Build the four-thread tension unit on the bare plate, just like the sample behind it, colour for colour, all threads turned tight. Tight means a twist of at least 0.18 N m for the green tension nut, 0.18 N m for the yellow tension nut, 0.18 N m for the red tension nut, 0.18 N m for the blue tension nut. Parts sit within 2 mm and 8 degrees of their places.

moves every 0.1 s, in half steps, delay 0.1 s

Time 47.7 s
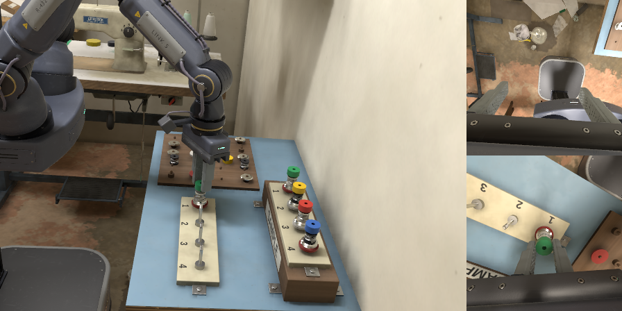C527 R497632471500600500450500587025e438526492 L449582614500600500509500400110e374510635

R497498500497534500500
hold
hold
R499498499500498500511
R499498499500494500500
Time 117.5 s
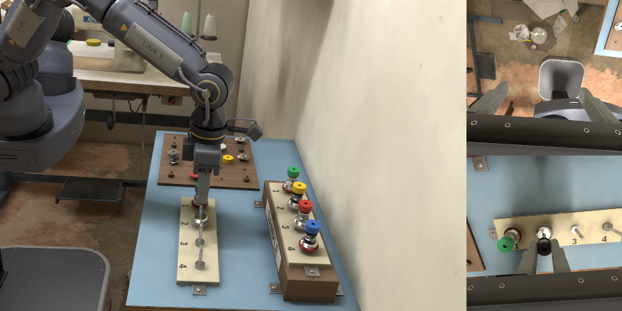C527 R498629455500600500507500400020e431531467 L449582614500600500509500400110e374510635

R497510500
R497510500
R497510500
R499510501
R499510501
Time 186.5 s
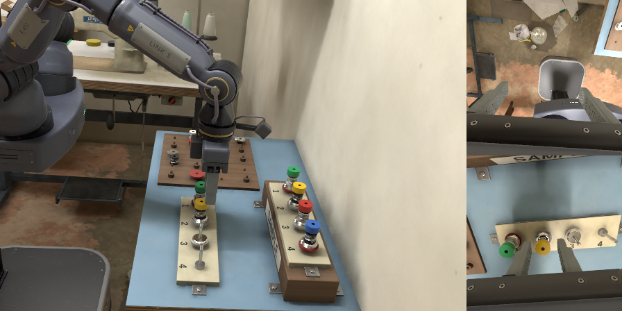C527 R503627457500600499507499400039e433532468 L449582614500600500509500400110e374510635

R514498604
R516498608
R516500606
R517500604
R516498606
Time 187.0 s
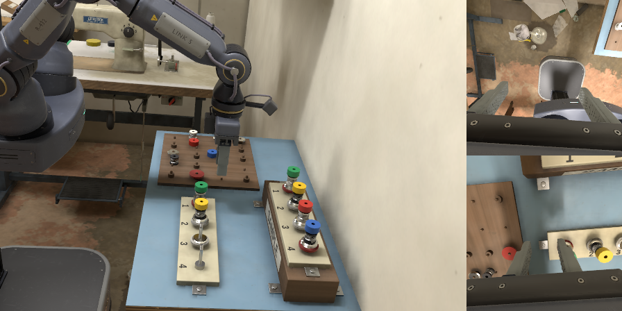C527 R507627485500600499507499400039e439531479 L449582614500600500509500400110e374510635

R517498607
R516498606
R516498603
R515498607
R516500603
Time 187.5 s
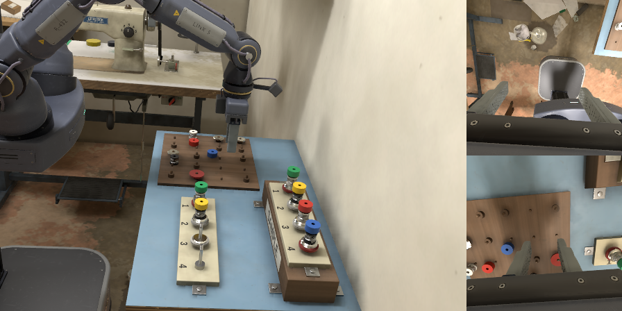C527 R512627514500600499507499400039e445533492 L449582614500600500509500400110e374510635

R517500607
R517500601
R516502600
R514510593
R512520586
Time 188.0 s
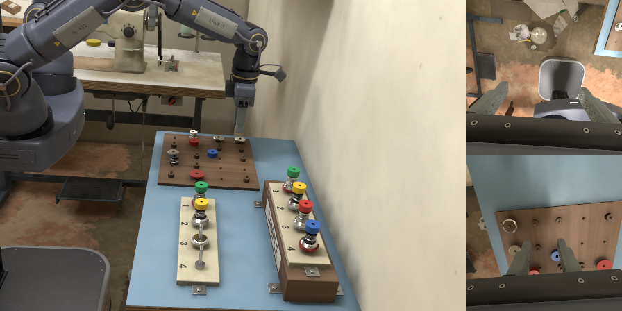C527 R517627541500600499507500400039e452539509 L449582615500600500509500400110e374510635

R510536565
R507546542
R503544520
R499532504
R497518497
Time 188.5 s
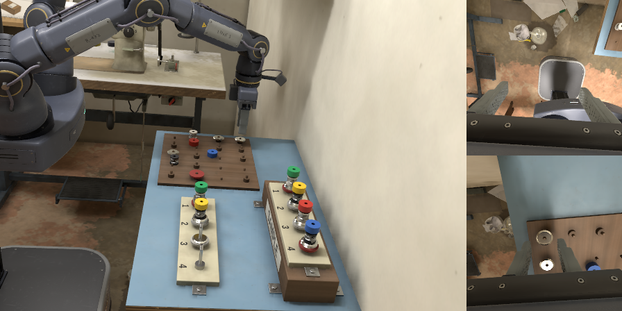C527 R520637557500600499507499400039e457549520 L449582615500600500509500400110e374510635

hold
hold
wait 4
R498498496
hold
hold
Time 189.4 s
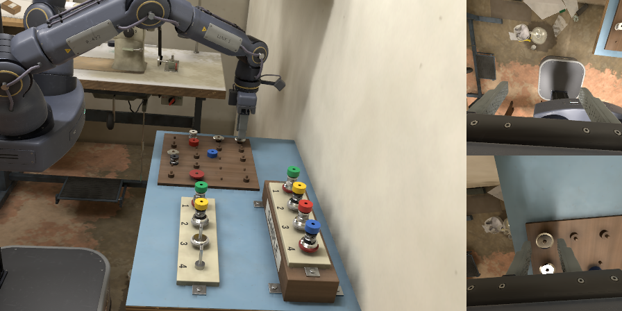C527 R520639557500600500507500400039e458550520 L449582615500600500509500400110e374510635

hold
R499510499
R499520499
R499524499
R499518499
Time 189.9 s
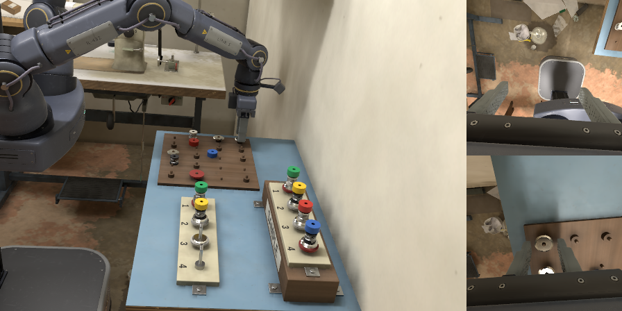C527 R520642556500600500507500400039e458551520 L449582615500600500509500400110e374510635

R499508499
hold
hold
R497498500500500500484
hold
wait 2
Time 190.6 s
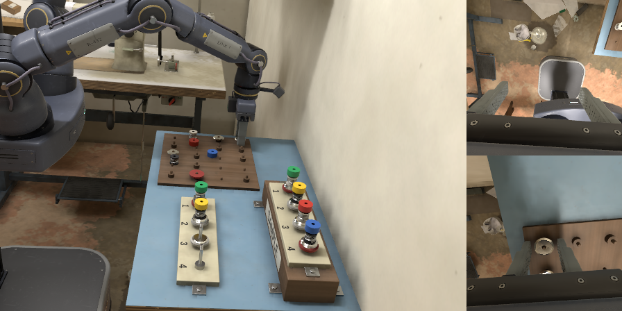C527 R520644556500600500507500400035e459552520 L449582615500600500509500400110e374510635

hold
hold
R499496499501500499492
R499476499e498492490
R498452496
R497432486
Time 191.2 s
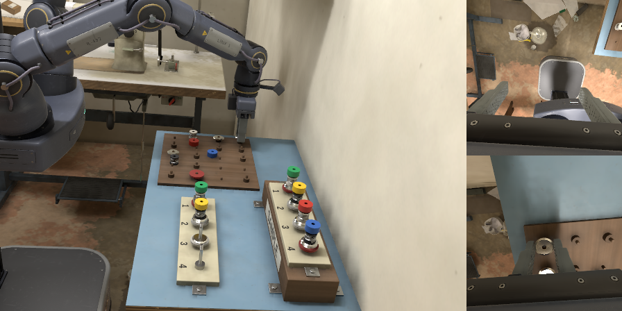C527 R520642557500600500507500400028e458551519 L449582615500600500509500400110e374510635

R491424472
R487436441
R483460413
R481480394
R480494390
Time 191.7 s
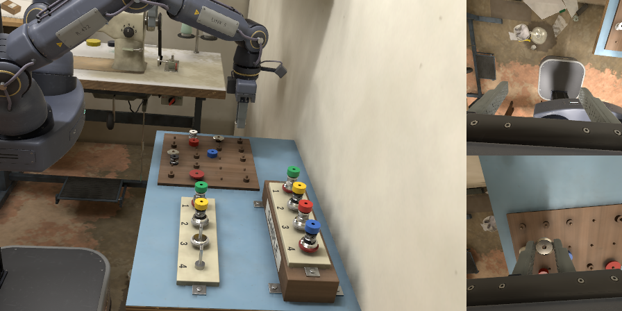C527 R517626542501600500507500400028e453540510 L449582615500600500509500400110e374510635

R478498386
R478498389
R478498389
R480498387
R480498387
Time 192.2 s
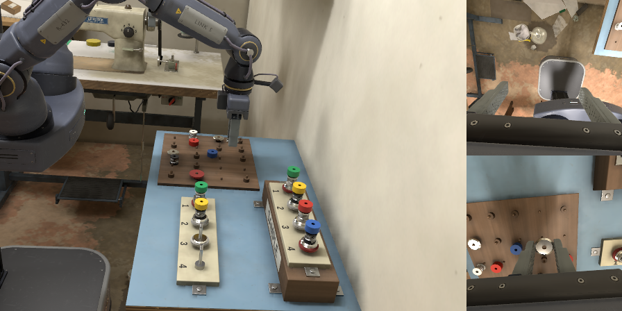C527 R513626515500600500507500400028e445533493 L449582614500600500509500400110e374510635

R480498390
R478498392
R478500389
R480500393
R480498387
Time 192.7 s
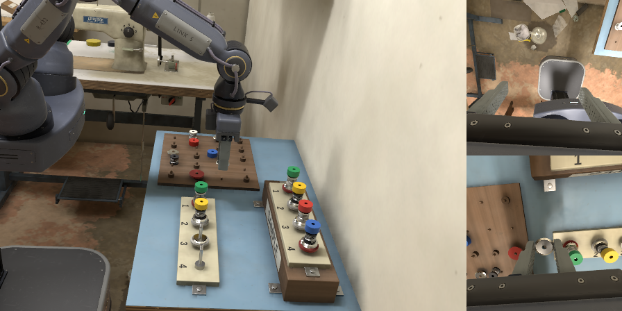C527 R507626482500600500507500400028e438530479 L449582614500600500509500400110e374510635

R480498387
R480498390e483512457
R480498393e486514457
R478500392
R483506407
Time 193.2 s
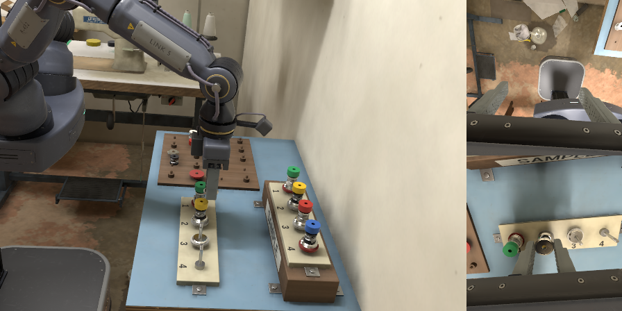C527 R502626452500600501507501400028e433532467 L449582614500600500509500400110e374510635

R485512423
R489518454
R494524480
R498516496
hold
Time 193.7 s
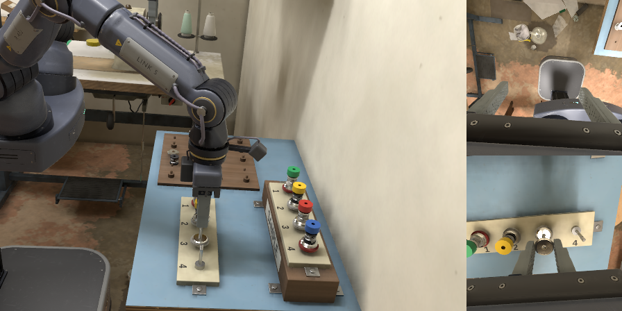C527 R499631438500600500507500400028e433537461 L449582614500600500509500400110e374510635

R499498501
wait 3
R497498503
R497498506
hold
hold
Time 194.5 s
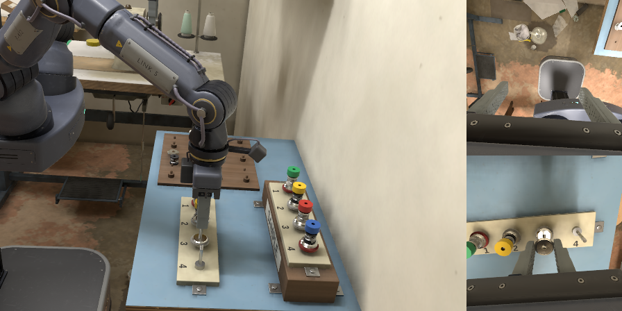C527 R499631438500600500507500400028e433537461 L449582614500600500509500400110e374510635

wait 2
R497502500
R497506500
R497510500
R499510501
R499510501
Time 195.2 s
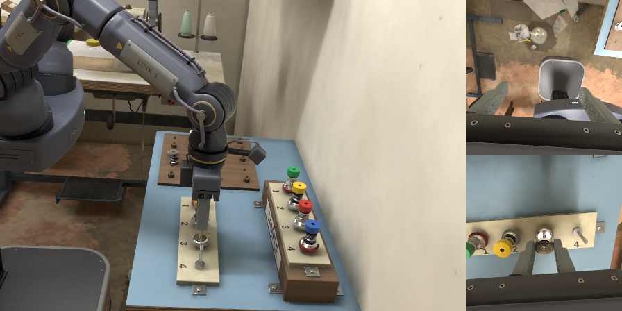C527 R499632438500600500507500400028e433537461 L449582614500600500509500400110e374510635

R499510501
R497510500
R497508500
R499508501
R499508501
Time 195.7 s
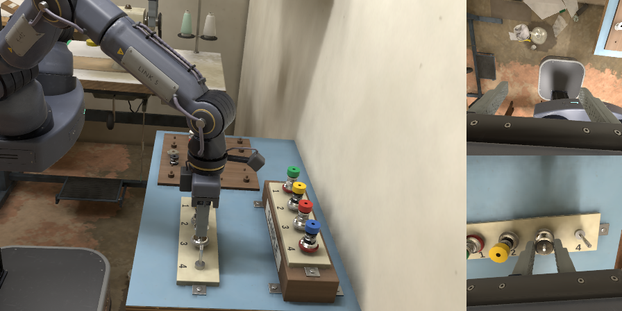C527 R499635438500600500507500400028e434539461 L449582614500600500509500400110e374510635

R499510501
R497510500
R497510500
R499510501
R499510501
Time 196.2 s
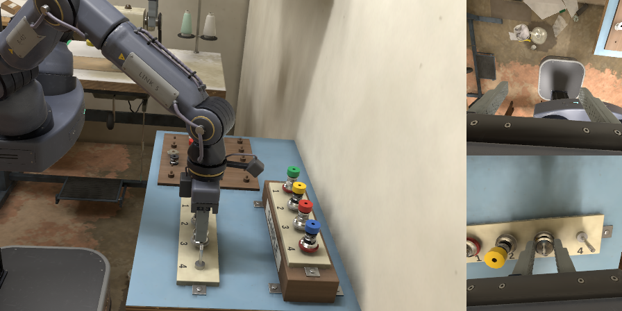C527 R499639438500600500507500400028e435540460 L449582614500600500509500400110e374510635

R499506501
hold
hold
hold
R497498500500500500510
R497498500500500500505
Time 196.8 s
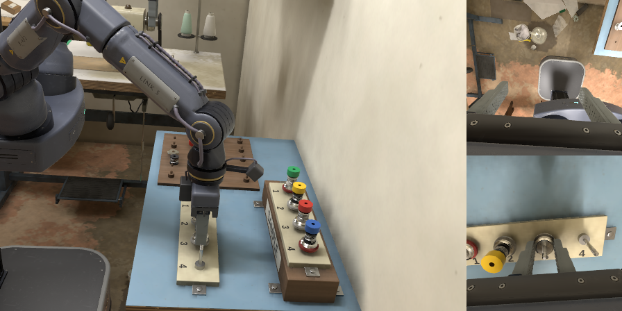C527 R499640438500600500507500400028e436541460 L449582614500600500509500400110e374510635

hold
hold
hold
hold
hold
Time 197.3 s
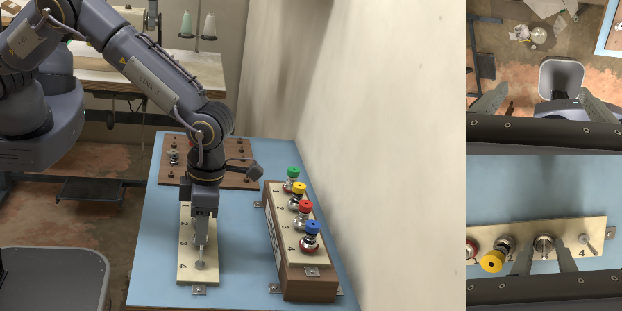C527 R499640438500600500507500400033e436541460 L449582614500600500509500400110e374510635

hold
R499486501
R499464501
R496444516
R494436541
R491444571
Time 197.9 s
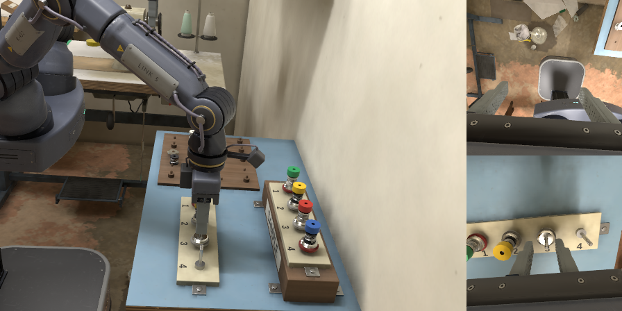C527 R499632440500600500507500400033e434538461 L449582614500600500509500400110e374510635

R489468594
R488490606
R486498614
R486498614
R486498614
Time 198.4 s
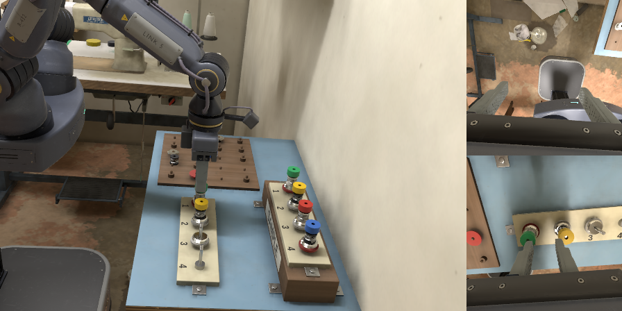C527 R496627467500600500507500400033e430528470 L449582614500600500509500400110e375510635

R486498614
R485498615
R485498615
R486500614
R486500614e517500538
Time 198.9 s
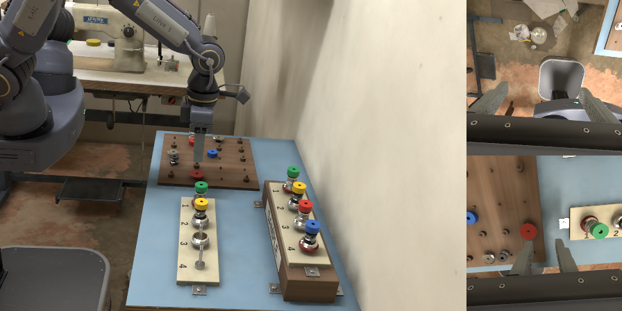C527 R493627497500600500507500400033e430523480 L449582614500600500509500400110e374510635

R486500614e518502539
R488498612e518502545
R486498614500500500500e521502550
R486498614
R486500608
